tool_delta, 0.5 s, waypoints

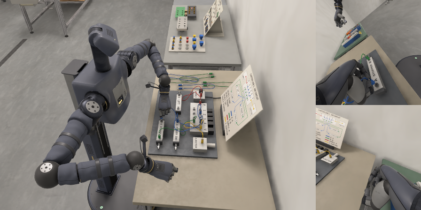R -9 1007 693, 4 94 34, 99 0 -12, 12, tips 17 28 106, 17 66 108, 6 44 74, -10 40 66, -21 39 59. L -25 1153 1207, -4 100 -6, 2 6 100, 0, tips 18 -37 106, 19 -56 108, 7 -45 62, -10 -43 56, -22 -42 51. Base. Camera 1250, -3 66 75, 100 4 0

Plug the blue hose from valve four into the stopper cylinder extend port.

R500500500500500500499t500500500i500500500m499500500r500500500l500500500 L499501516t501495497i501505497m500501501r500501500l500500500 B500500500
